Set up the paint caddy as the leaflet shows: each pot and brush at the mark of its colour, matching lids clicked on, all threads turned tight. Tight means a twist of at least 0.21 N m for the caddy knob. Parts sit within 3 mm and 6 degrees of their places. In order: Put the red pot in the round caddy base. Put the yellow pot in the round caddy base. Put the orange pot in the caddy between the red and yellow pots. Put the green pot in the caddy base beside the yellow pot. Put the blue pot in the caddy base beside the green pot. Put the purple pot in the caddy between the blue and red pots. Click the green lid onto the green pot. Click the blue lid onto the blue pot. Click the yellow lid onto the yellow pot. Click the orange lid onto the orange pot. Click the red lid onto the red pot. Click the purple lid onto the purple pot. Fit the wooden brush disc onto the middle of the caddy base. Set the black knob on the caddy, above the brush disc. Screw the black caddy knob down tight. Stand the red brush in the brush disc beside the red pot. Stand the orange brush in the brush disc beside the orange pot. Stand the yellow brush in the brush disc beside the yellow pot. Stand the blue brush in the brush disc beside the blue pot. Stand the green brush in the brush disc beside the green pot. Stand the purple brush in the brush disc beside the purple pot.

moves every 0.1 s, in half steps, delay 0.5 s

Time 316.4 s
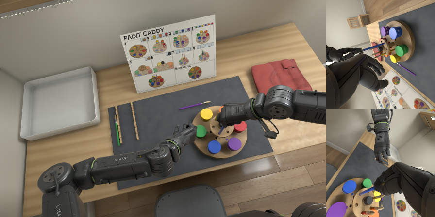C566 R539667305497600501401497514000t513531605i520539604m505546606r491535550l482534545e626600271 L502673306486555582402482496020t513477604i520445605m505444605r492466556l482467550e413644255

R499520496502500502500
R499534496
R498542498
R498546498e491518512
R498548498e491520512
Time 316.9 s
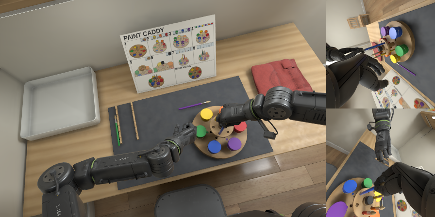C566 R539668305497600501401497514000t513531605i519539604m505546606r491535550l482534545e626601271 L502673306486555582402482496020t513477604i520445605m505444605r492466556l482467550e413644255

R498544498
R498536498
hold
R498510498
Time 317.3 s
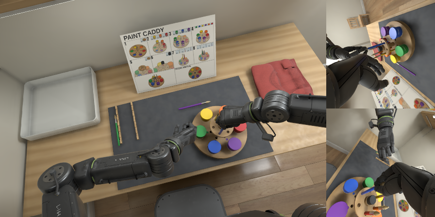C566 R539673305496600502401496514000t512531605i519539604m505546606r491535550l482534545e625602272 L502673306486555582402482496020t513477604i520445605m505444605r492466556l482467550e413644255

hold
hold
hold
hold
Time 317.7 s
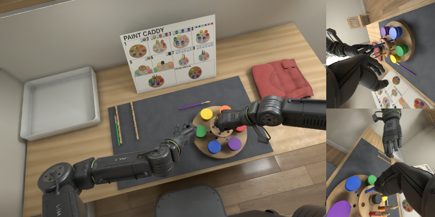C566 R539681305496600502401496514000t512531605i519539604m505546606r491535550l482534545e624605274 L502673306486555582402482496020t513477604i520445605m505444605r492466556l482467550e413644255

R501502496503500503500
R503504495505500507500
R503508495505500507500
R501510496
R496514499502500500500
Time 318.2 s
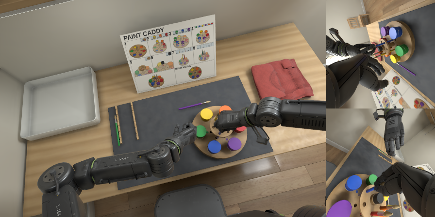C566 R539683305496600502401496514000t512531604i519539604m505546606r491535550l482534545e623606275 L502673306486555582402482496020t513477604i520445605m505444605r492466556l482467550e413644255

R494514501501500496500
R494514499
R497510497
hold
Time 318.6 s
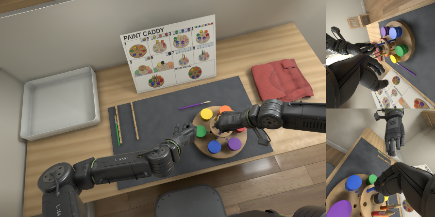C566 R540684304493600504401493514000t512531604i519539604m505546606r491535550l482534545e624606273 L502673306486555582402482496020t513477604i520445605m505444605r492466556l482467550e413644255

R498502498
hold
hold
hold
